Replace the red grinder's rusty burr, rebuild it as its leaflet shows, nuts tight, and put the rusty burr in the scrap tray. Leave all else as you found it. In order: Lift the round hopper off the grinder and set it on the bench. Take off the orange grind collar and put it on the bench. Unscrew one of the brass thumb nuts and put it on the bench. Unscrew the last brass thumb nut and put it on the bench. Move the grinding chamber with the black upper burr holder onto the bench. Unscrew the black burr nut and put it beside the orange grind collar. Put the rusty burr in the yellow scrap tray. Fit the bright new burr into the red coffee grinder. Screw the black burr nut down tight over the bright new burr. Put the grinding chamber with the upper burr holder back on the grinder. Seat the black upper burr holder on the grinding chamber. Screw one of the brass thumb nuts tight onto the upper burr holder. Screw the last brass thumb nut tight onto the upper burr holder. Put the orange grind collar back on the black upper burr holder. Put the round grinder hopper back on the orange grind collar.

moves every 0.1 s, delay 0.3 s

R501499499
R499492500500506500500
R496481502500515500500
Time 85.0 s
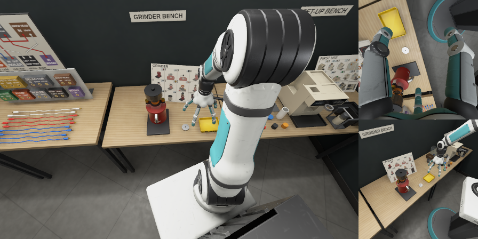C555 R528668378500600500408500460158t500410647i585472647m553573647r447573647l415472647e528537302

R487474510500525500500
R474472520500533500500
R464480527500534500500
R459490531500531500500
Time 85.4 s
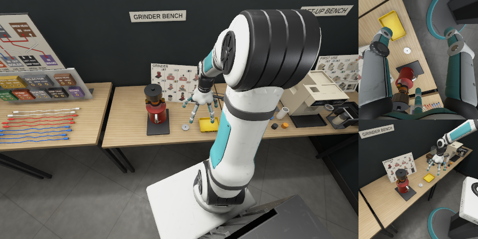C555 R526663379500600500403500474158t500410647i585472647m553573647r447573647l415472647e528536300

R457496533500530501500
R456498533500530501500
R457499532500530501500
R457500532501530501500
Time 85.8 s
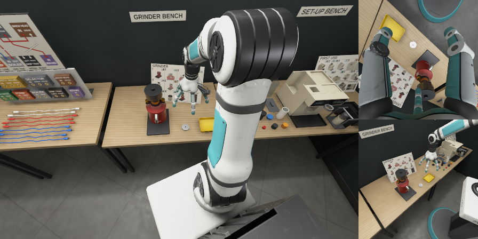C555 R510656391501600500403501523158t500410647i586472647m553573647r447573647l415472647e524538305

R457500532501530500500
R457499532501529500500
R457499533501529501500
R457499533501530501500
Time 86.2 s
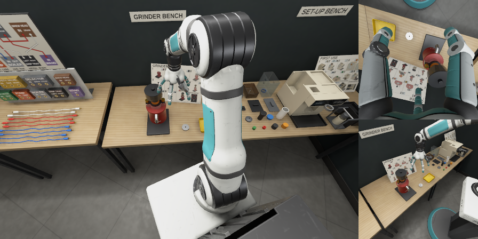C555 R491656406501600500423501564158t500410647i586472647m553573647r447573647l415472647e517544318

R458500531500529501500
R460502530500526501500
R468506524501524501500
R481510515501522501500
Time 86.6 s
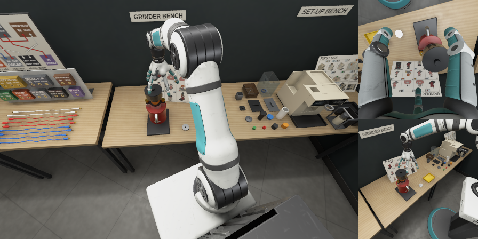C555 R472656420501600500458501591158t500410647i586472647m553573647r447573647l415472647e508554331

R492509506501515501500
hold
hold
R502499500500500500500
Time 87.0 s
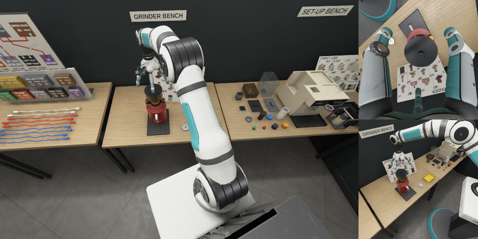C555 R460659429500600499492501600158t500410647i586472647m553573647r447573647l415472647e500566340

hold
hold
hold
hold
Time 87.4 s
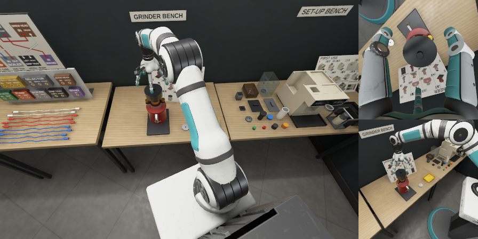C555 R459660430500600500494500600158t500410647i586472647m553573647r447573647l415472647e500567341

hold
hold
R502498498
hold
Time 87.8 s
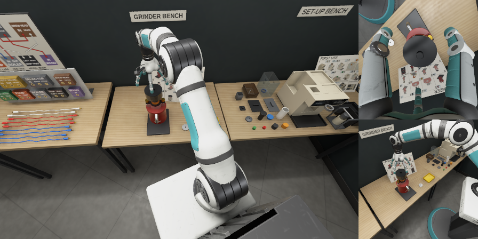C555 R459660430500600500494500600158t500410647i586472647m553573647r447573647l415472647e500568341

R502498499
hold
hold
R502499499
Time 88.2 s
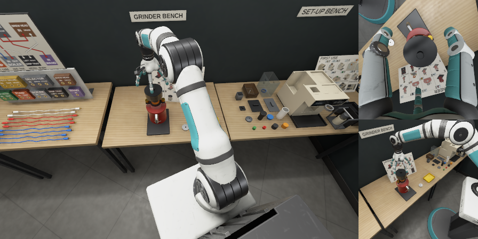C555 R459660430500600500494500600158t500410647i586472647m553573647r447573647l415472647e500567341

R503499499 B500501500
R505499499 B501502500
R506499499 B502504500
R507499500 B502506500
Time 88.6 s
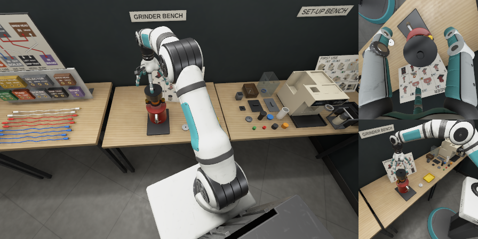C555 R460659430500600500494500600158t500410647i586472647m553573647r447573647l415472647e500567341

R508499500 B503508500
R510498499 B504509500
R511498500 B504510500
R513499500 B504511500
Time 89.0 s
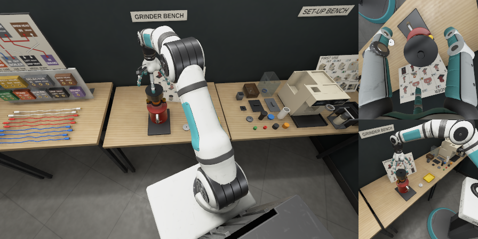C555 R462660430500600499494501600158t500410647i586472647m553573647r447573647l415472647e501567340

R515499500 B505512500
R516499500 B505513500
R516500500 B505514500
R517499500 B505515500
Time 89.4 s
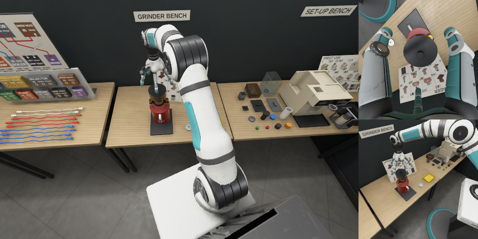C555 R467659430500600500494500600158t500410647i586472647m553573647r447573647l415472647e503565340

R517498500 B506515500
R517499500 B506515500
R517500500 B506515500
R517499500 B506515500
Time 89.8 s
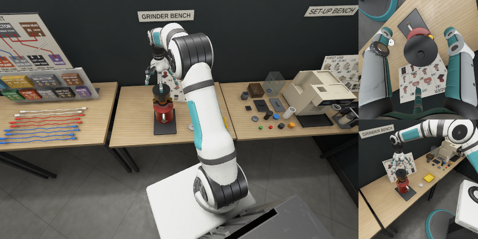C555 R474659430500600500494500600158t500410647i586472647m553573647r447573647l415472647e507563340

R517498500 B506515500
R517499500 B505515500
R516499500 B505514500
R514499500 B505513500
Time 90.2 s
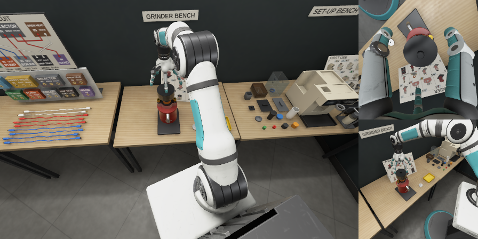C555 R480659431500600500494500600158t500410647i586472647m553573647r447573647l415472647e510562339

R513499500 B505511500
R513500500 B504510500
R512499500 B504509500
R509499499 B503508500
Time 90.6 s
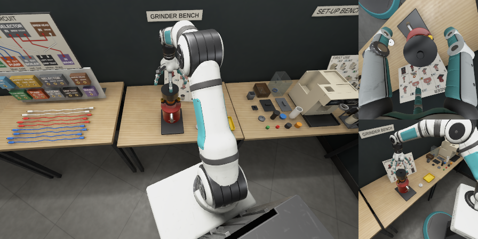C555 R487659431500600500494500600158t500410647i586472647m553573647r447573647l415472647e512561339

R507499500 B502507500
R507499500 B502505500
B501503500
R503499499 B501502500
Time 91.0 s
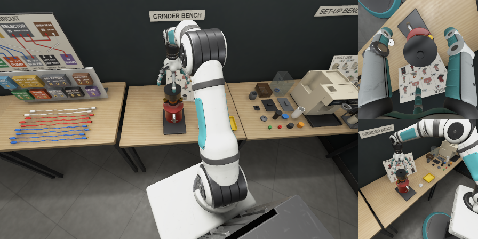C555 R491660431500600500494500600158t500410647i586472647m553573647r447573647l415472647e514560339

R502499499
hold
hold
hold
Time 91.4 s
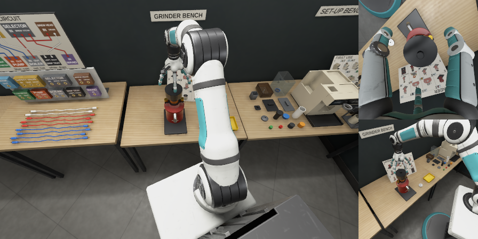C555 R492659431500600500494500600158t500410647i586472647m553573647r447573647l415472647e514560339

hold
Ri505498498l495498498
Ri514496493l486496493
Ri518494490l482494490
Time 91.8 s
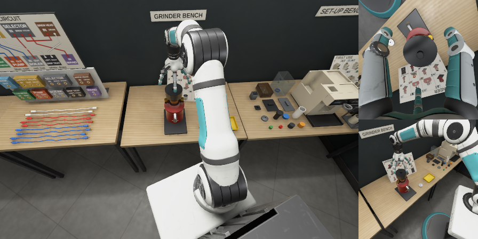C555 R492659431500600500494500600158t500410647i586472647m553573647r447573647l415472647e514560339

Ri520494486l480494486
Ri515495488l485495489
Rl490497492
hold
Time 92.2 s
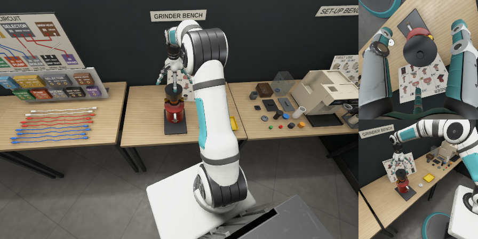C555 R492659431500600500494500600158t500410647i601467639m553573647r447573647l399467639e514560339

hold
R499509500t500502500m499498500r501498500
R497520500t500505500m497496500r503496500
R497526500t500508500m495493500r505493500
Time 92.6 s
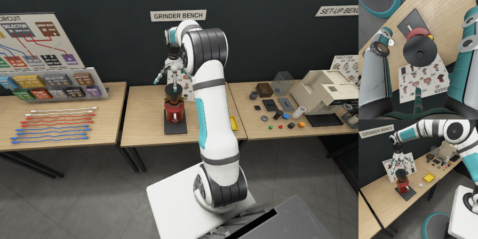C555 R492660431500600500494500600158t500410647i612464630m553573647r447573647l387463629e514560339

R497527500t500510500m494492500r506492500
R499526500t500510500m494492500r506492500
R501525499t500508500m498497500r502497500
R501523499m498497500r502497500
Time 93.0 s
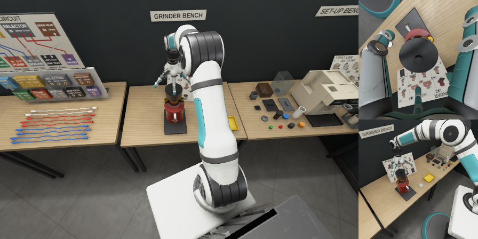C555 R491668432500600499494501600149t500417647i612464629m548567647r452567647l387464629e513563341

R501523499t500496500
R501521499t500504502i498501502m494491501r506491501l502501502
R501517499t500499500i501500500m499499500r501499500l500500499
R501509500t500503499m499498499r501498499
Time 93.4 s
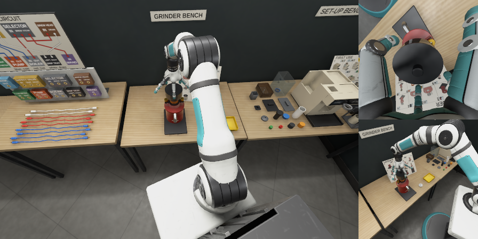C555 R490679432500600499494501600133t500427647i612464629m544561647r456561647l387464629e512567345

R501503499t500504498m498498499r502498499l498499498
Rt500508499m495494499r505494499
Rt500510500m494492500r506492500
Rt500510500m494491500r506491500
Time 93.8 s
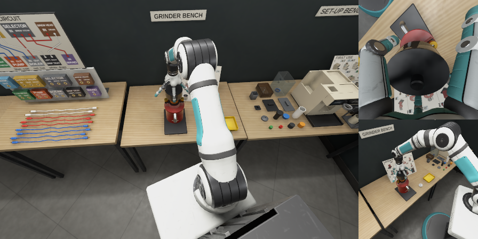C555 R490686432500600500494500600127t500427647i613463629m542557647r458557647l390465632e511571347

Rt500507500m497496500r503496500
Rt500499500i499500501m498497500r502497500
Rt500508500i497501503m493490499r507490499l502501502
Rt500518499i494502505m488484498r512484498l506502505
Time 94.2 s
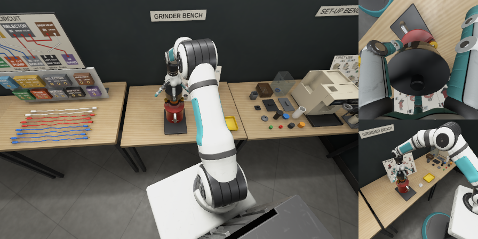C555 R490686432500600500494500600108t500437647i613463629m536550647r464550647l387464630e511570347

Rt500522498i493502506m488484498r513483498l508502507
Rt500526496i494502505m486482497r514481497l508502506
Ri494502505l505501504
R500500499i494502505m486481497r514480497l503501502
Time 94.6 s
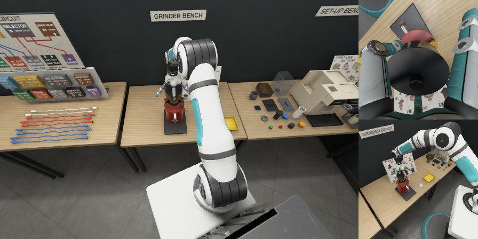C555 R490686432500600500494500600106t500436647i609465633m535547646r465548646l392465634e511570347

Rt500524497i494502504l504502503
Ri497501502
hold
Ri497501502l502501501
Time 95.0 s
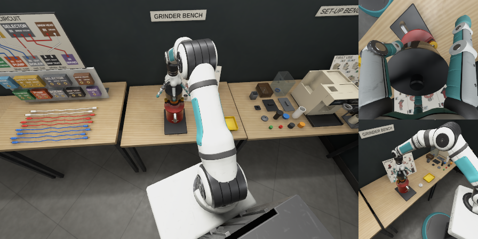C555 R490686432500600500494500600105t500437646i602467639m535548646r465548646l399467639e511570347

hold
hold
R501486499l503501502
R497473499500501500500
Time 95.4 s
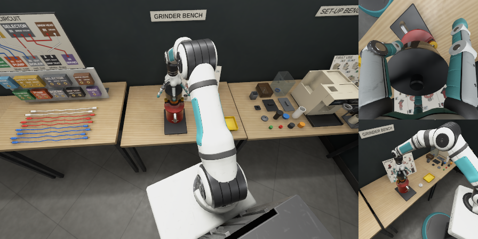C555 R490686432500600500494500600105t500437646i598468641m535548646r465548646l403469641e511571347

R480469498500505500500
R460476496500508500500
R447492495500511500500
R444508496500512500500m487480497r513479497l499499499
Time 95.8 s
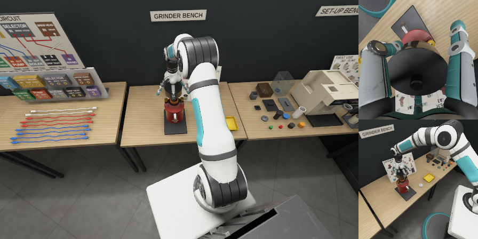C555 R488679432500600500496500600105t500437647i597469642m535548646r465548647l405469643e511568345

R449523496500513500500
R455534496501513501500
R464543496501513501500r513479496l501501501
R473549497500512501500
